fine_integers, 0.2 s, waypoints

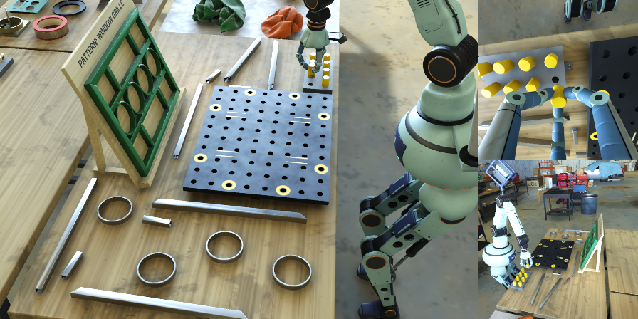R 346 -238 98, 0 0 -100, 61 79 0, 18, tips 0 -15 144, 15 9 144, -16 9 145. Base. Camera 378 1374 1098, 10 -74 -67, -99 -13 -1
34590,-23816,9756,-10171,-29720,50,1758,0,-1542,14409,1463,874,14436,-1557,885,14469,0,0,0

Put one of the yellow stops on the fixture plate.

34931,-18729,10756,-10145,-29690,30,2020,0,1040,12720,-1917,-1091,11496,1900,-1013,11621,35,13,7
